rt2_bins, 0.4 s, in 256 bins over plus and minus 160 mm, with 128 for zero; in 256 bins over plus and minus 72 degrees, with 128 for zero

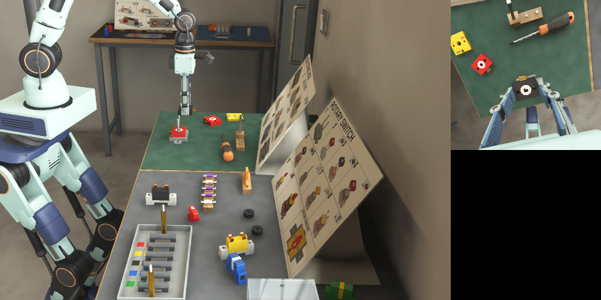R 428 183 118, 0 0 -100, 28 -96 0, 57. Base. Camera 958 -1170 681, -25 86 -45, 96 29 2

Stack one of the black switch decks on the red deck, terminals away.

0 114 124 122 128 128 128 168 128 128 128
